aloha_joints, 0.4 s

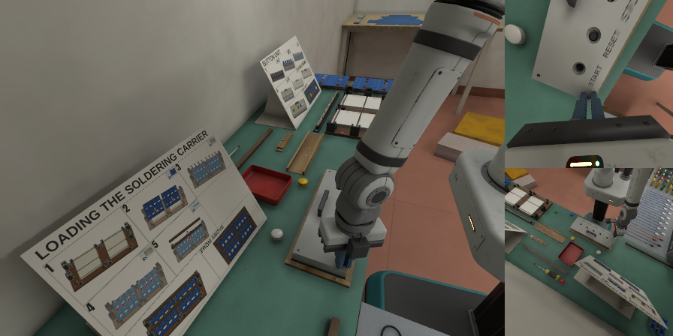R joints -35 36 124 -1 20 102, 411 245 850, 1 0 -100, -91 -41 0, 8. Torso joints 539. Base. Camera 451 613 1370, 30 -73 -61, -94 -33 -6
[-0.613, 0.632, 2.166, -0.020, 0.340, 1.781, 0.07, 0.539, 0.000, 0.000, 0.000]

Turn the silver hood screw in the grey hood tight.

[-0.619, 0.630, 2.166, -0.021, 0.344, 2.678, 0.00, 0.539, 0.000, 0.000, 0.000]
